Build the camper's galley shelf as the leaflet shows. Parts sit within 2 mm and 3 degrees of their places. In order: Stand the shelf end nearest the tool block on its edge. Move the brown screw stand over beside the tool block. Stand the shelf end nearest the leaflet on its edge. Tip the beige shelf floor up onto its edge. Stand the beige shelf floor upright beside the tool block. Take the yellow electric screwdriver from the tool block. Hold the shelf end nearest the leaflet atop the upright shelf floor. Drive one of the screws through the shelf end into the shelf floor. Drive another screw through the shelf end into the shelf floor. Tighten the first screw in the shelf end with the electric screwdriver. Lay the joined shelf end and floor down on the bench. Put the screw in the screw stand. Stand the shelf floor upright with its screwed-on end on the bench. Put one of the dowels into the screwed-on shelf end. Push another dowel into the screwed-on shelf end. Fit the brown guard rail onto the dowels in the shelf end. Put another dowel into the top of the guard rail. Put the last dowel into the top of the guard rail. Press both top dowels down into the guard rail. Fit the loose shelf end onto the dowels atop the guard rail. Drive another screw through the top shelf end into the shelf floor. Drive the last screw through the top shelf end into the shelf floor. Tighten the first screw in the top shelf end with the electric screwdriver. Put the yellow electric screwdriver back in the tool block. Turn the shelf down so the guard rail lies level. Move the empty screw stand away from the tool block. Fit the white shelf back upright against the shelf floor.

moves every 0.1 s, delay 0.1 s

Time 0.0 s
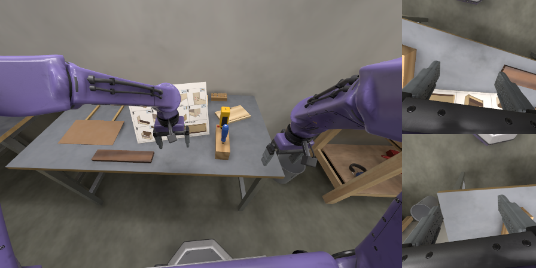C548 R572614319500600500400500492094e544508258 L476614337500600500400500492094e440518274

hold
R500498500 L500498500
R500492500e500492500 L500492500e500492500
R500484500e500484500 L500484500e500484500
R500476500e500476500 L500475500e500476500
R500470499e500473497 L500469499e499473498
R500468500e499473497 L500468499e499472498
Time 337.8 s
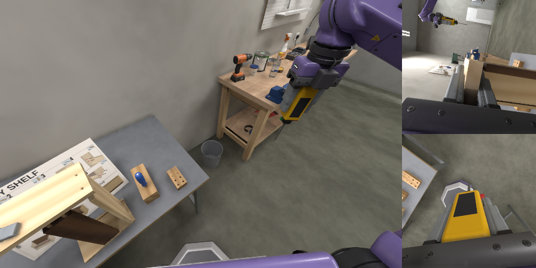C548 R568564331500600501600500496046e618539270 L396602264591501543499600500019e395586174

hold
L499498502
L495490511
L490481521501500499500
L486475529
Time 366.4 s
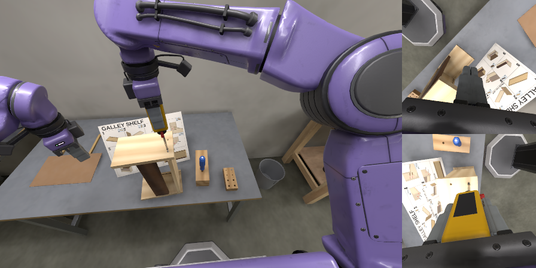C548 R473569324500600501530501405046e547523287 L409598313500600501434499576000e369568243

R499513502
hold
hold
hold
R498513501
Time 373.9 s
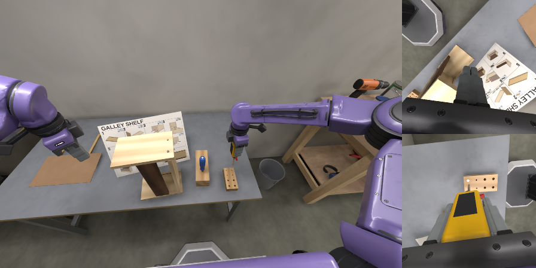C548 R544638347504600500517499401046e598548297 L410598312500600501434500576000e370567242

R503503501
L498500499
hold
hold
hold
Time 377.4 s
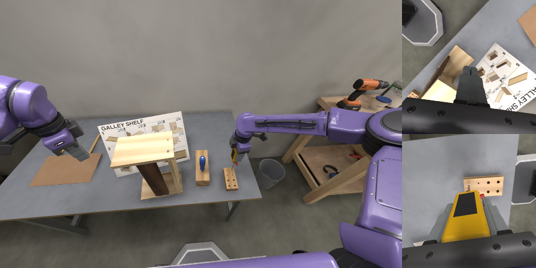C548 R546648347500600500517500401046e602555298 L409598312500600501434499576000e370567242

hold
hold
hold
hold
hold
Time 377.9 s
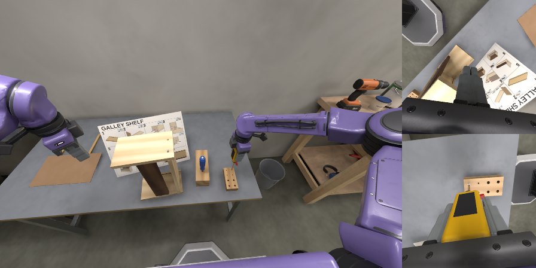C548 R546648347500600500517500401046e602555298 L409598312500600501434499576000e370567242

hold
hold
hold
hold
hold
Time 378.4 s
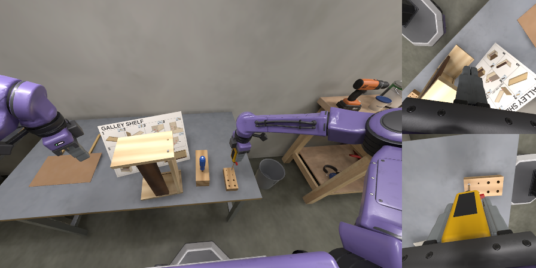C548 R546648347500600500517500401046e602555298 L409598312500600501434499576000e370567242

hold
hold
hold
hold
hold
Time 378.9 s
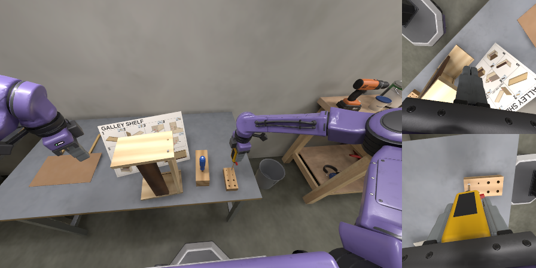C548 R546648347500600500517500401046e602555298 L409598312500600501434499576000e370567242

Re504508500
Re507514500
R500499500e509516499
R501492500e506506498
R500482500
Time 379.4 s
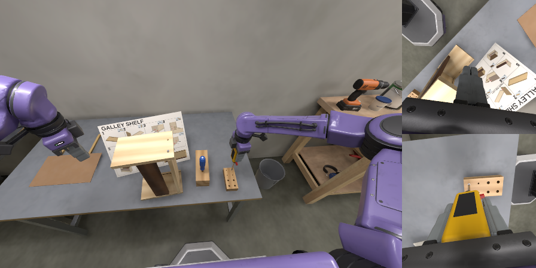C548 R546648347500600500517500401046e604558298 L409598312500600501434500576000e370567242

R500467500
R498457499
R488450500504499498500
R476448502507499496500
R467446504511499495500e478470501
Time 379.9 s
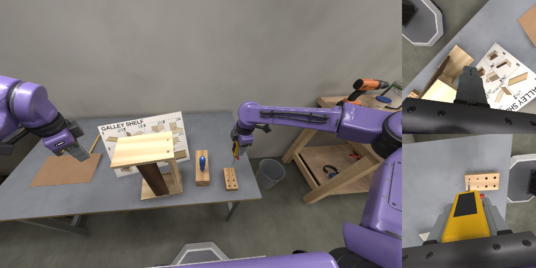C548 R544633347501600502517502402046e605553295 L409598312500600501434500576000e370567242

R464445506513499495500e477471500
R464445506513499496500
R465444504512498497500
R463446501509498499500
R461448497506497499500
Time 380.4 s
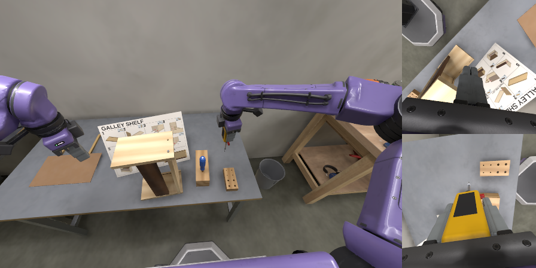C548 R529609349507598520520518404046e595540294 L410598312500600501434500576000e370567242

R459450493502497500500e469478498
R458451490499497499500e467481498
R459450487497497500500
R460450487496498500500
R462448487496499501500
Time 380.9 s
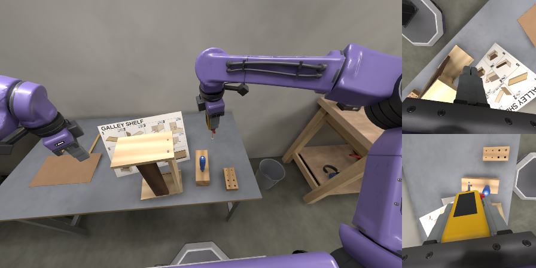C548 R511588346507597521524519405046e582530293 L410598312500600501434500576000e370567242

R462448488496500501500
R461450491497500502500e460488494
R457453493498500502500e457493495
R451462494497500503500
R446470494494499503500
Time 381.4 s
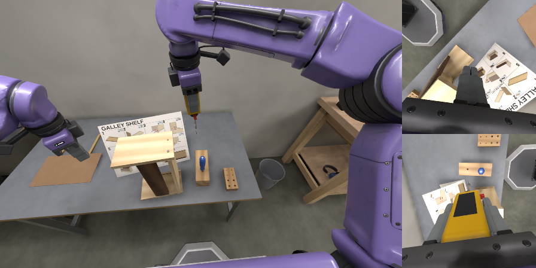C548 R494566342505599516524514404046e564523290 L409598312500600501434499576000e370567242

R443481492491497503500
R443488491488495503500e429530502
R455494492489495503500
R474497495493496502500
hold
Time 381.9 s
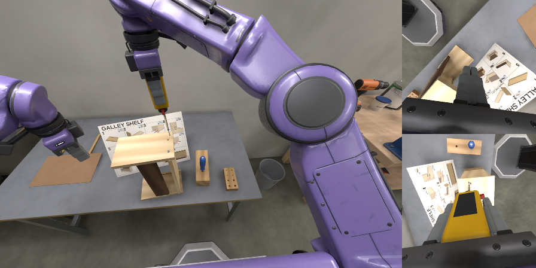C548 R471560338501600501529501404046e537531290 L410598312500600501434500576000e370567242

hold
hold
hold
hold
R499499500
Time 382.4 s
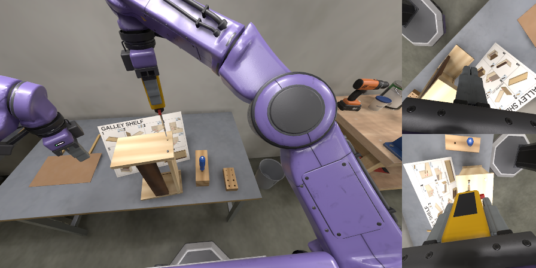C548 R470560338500600500530500404046e532534290 L409598312500600501434499576000e370567242

R499499500
R500499499
hold
hold
hold
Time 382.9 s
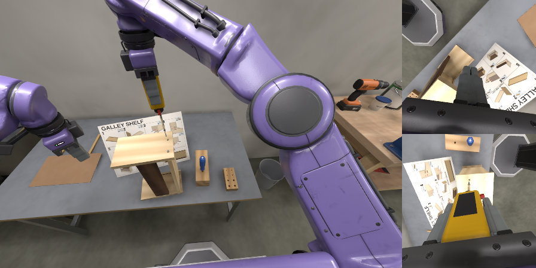C548 R470560338500600500530500404046e531534289 L409598312500600501434500576000e370567242

R501507499
R501513498
R501516498
R501514499
R501514499
R500515499
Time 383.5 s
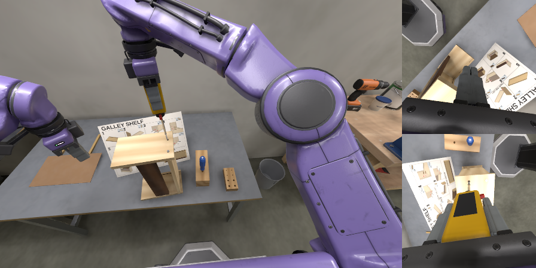C548 R470565338500600500529500404046e535533291 L409598312500600501434500576000e370567242

R500511499
hold
hold
hold
hold
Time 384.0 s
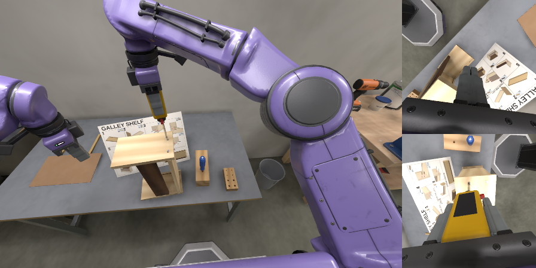C548 R470569338500600501529501404046e538533292 L409598312500600501434499576000e370568242

R500504500
R500506500
R500509500
R500512501
hold
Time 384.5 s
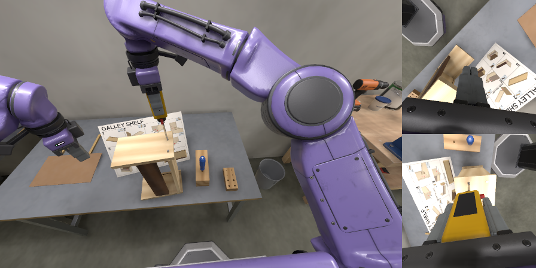C548 R470569338500600501530501404046e538533293 L409598312500600501434499576000e370568242

R499513502
hold
hold
R498513501
hold
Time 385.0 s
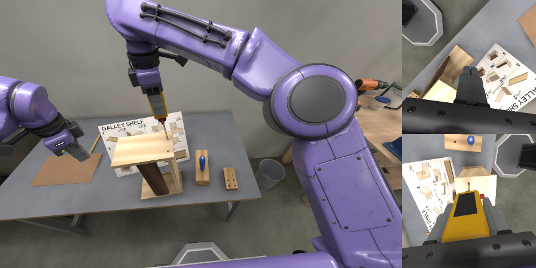C548 R470569338500600502530502404046e538532293 L409598313500600501434499576000e370568243

hold
R499513501
hold
hold
R498512501
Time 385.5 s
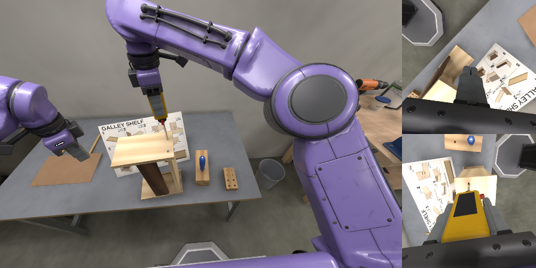C548 R470570338500600502530502405046e539532293 L409598313500600501434499576000e370568243

R498512501
R498512501
R498512501498501500500
R499512501
hold
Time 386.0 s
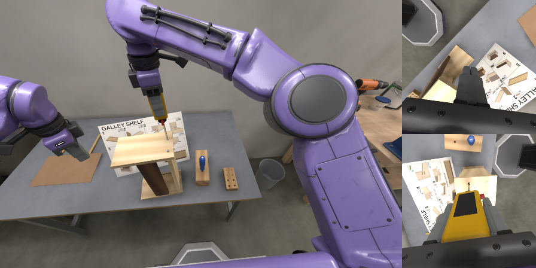C548 R470570338500600502530502405046e539532293 L409598312500600501434499576000e370568243

hold
hold
R498511501
hold
hold
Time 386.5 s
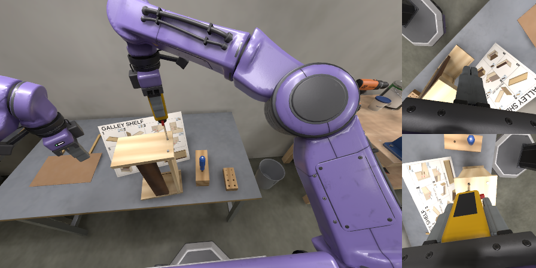C548 R470570338500600502530502405046e539532293 L409598312500600501434499576000e370568242

hold
hold
R499510501
R499511501
hold
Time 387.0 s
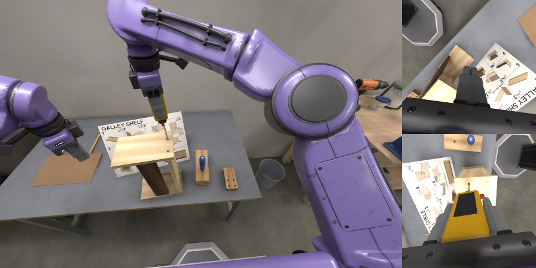C548 R470571338500600502530502405046e539532293 L409598312500600501434499576000e370568242

hold
R498511501
hold
R498511501
hold
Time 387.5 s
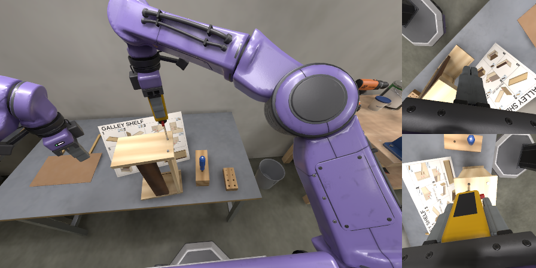C548 R470571338500600502530502405046e539533293 L409598312500600501434499576000e370568242

R499511501
hold
R499511501
hold
R498511501
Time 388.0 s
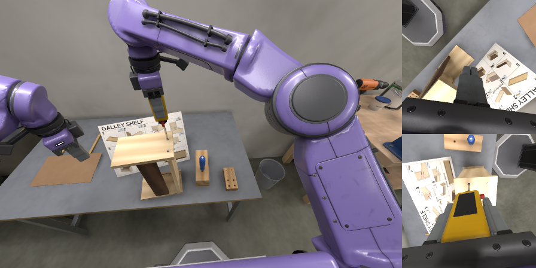C548 R470572338500600502530502405046e540533293 L409598312500600501434499576000e370568243

hold
R498511501
hold
R499511501
R499512501
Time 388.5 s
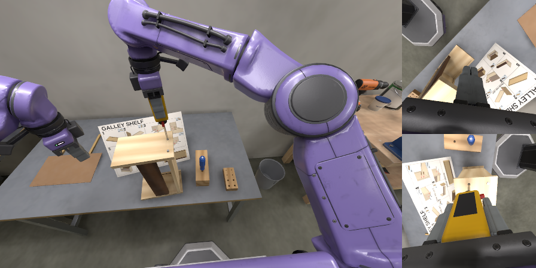C548 R470572338500600502530502405046e539533293 L409598312500600501434499576000e370568243

hold
hold
hold
R498512501
hold
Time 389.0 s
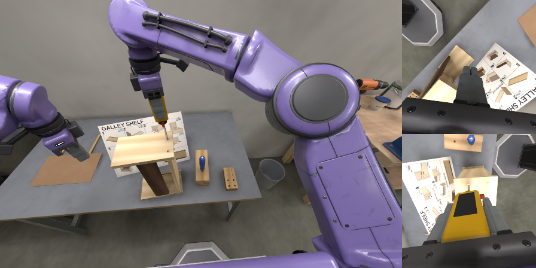C548 R470572338500600502530502405046e540533294 L409598312500600501434499576000e370568243

hold
R499512501
hold
hold
R498512501
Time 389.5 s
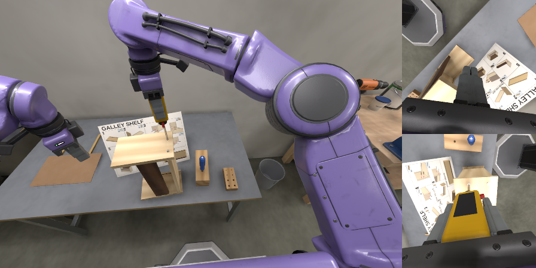C548 R470572338500600502530502405046e540533294 L409598313500600501434499576000e370568243

hold
R498512501
hold
R499513501
hold
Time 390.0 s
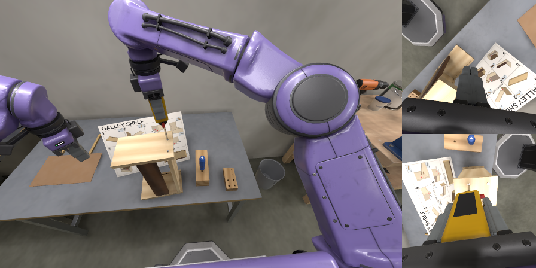C548 R470573338500600502530502405046e540533294 L409598312500600501434499576000e369568243

hold
hold
R498513502
hold
R498513501
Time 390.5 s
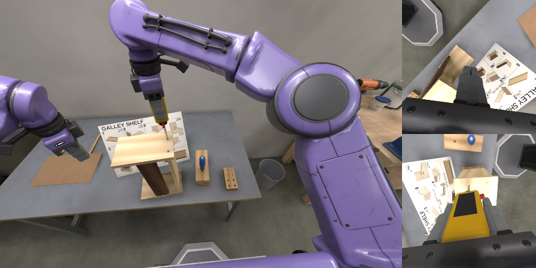C548 R470573338500600502530502405046e540533294 L409598312500600501434499576000e369568243

hold
hold
hold
hold
R498503501
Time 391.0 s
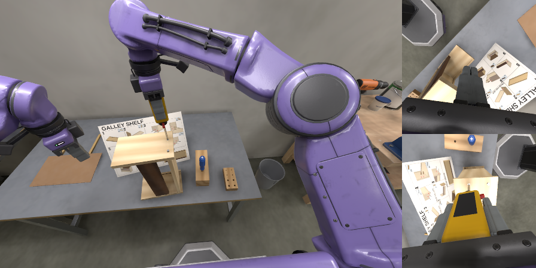C548 R470573338500600502531502405046e540533294 L409598313500600501434499576000e369568243

R498493501
R498483501
R499475498
R503475485e505491495
R507482471
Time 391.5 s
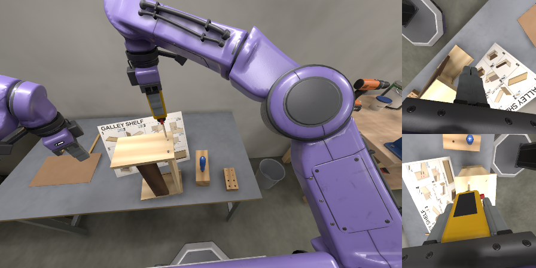C548 R470568337500600500529500404046e538532291 L410598312500600500434500576000e370567241

R509489462
R509492462
R506495473
hold
hold
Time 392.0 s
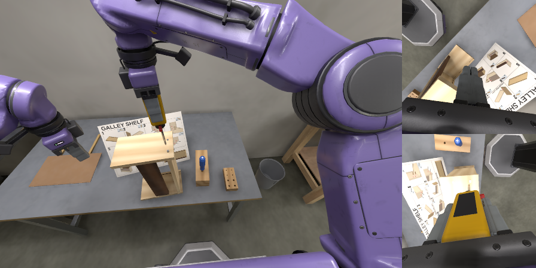C548 R473563324500600501529501404046e546525288 L409598312500600501434500576000e370567242

hold
hold
hold
hold
R501499498
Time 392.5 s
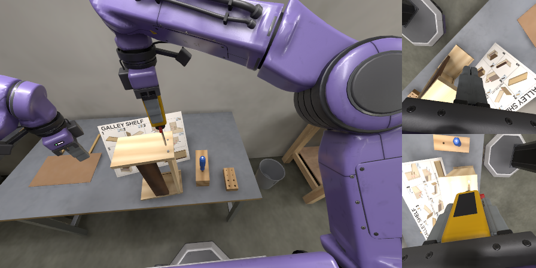C548 R473563324500600500529500404046e547524288 L409598312500600501434500576000e370567242

hold
hold
hold
R501505500
R502511500
R502515500
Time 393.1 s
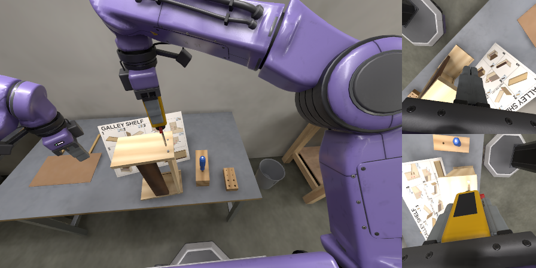C548 R473564324500600500529500404046e547524288 L410598312500600501434500576000e370567242

R501514500500500499500
R501512500
R500510500
R500508499
R500507499
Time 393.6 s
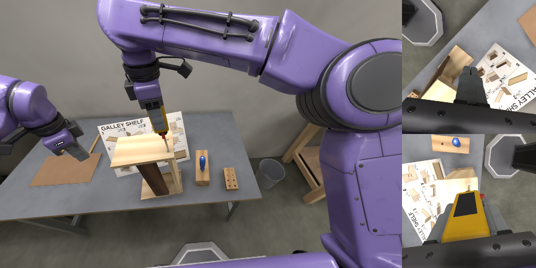C548 R473570324501600500529500404046e549525289 L410598312500600501434500576000e370567242

R501508499
R501510500
R500511500
hold
R500509501498500499500
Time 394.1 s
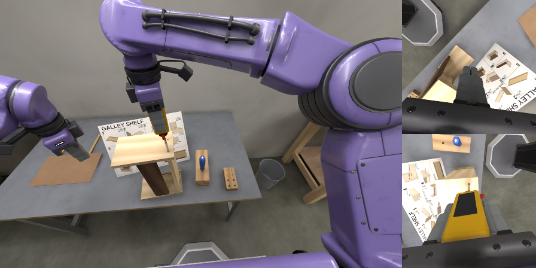C548 R473571324500600502530502404046e549525290 L409598312500600501434499576000e370568242

hold
R500510500
R500510500
Re501505506
hold
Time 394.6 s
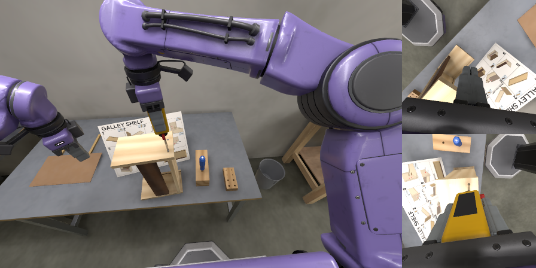C548 R473571324500600502530502405046e549525290 L409598312500600501434499576000e370568242

R500510501
hold
R500511500
hold
R500511500
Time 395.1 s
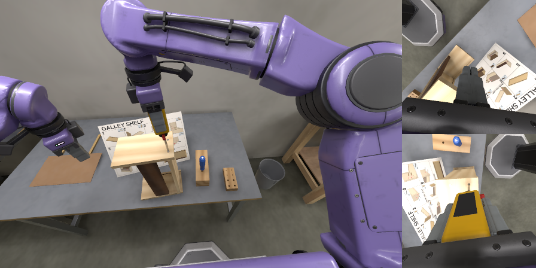C548 R473572324500600502530502405046e550526291 L409598312500600501434499576000e370568242

hold
R500511501
hold
hold
R500511500
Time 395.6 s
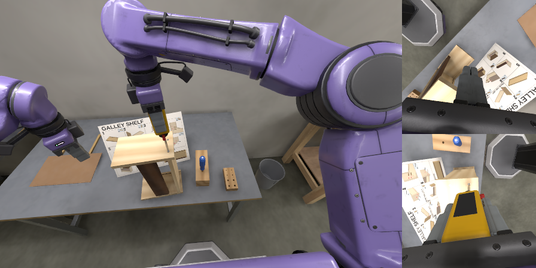C548 R473572324500600502530502405046e550526291 L409598312500600501434499576000e370568242

hold
R500511500
hold
R500512501
hold
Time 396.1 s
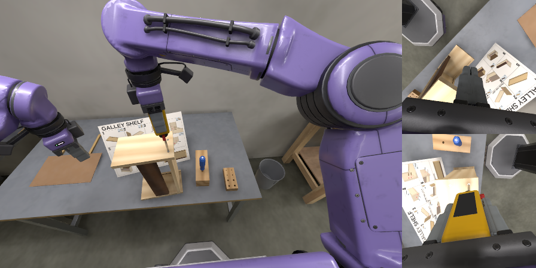C548 R473572324500600502530502405046e550526291 L409598312500600501434499576000e370568242

hold
hold
R500512501
hold
R500512500
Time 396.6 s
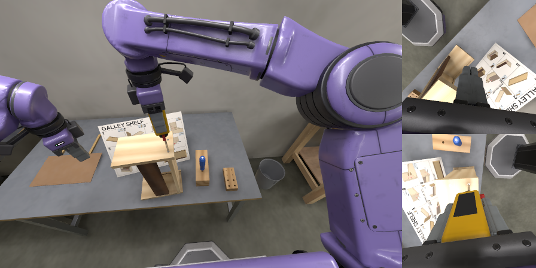C548 R473573324500600502531501405046e550526292 L409598312500600501434499576000e370568243

hold
R500512500
R500513501
hold
hold
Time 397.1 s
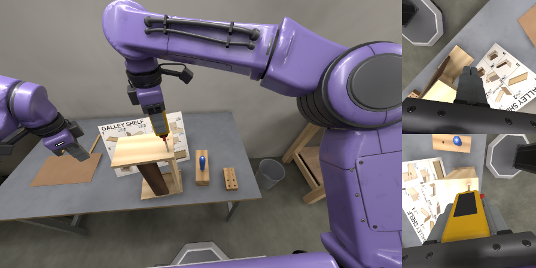C548 R473573324500600502531502405046e550526292 L409598312500600501434499576000e370568243

hold
R500513501
hold
hold
R500503500
R500493501
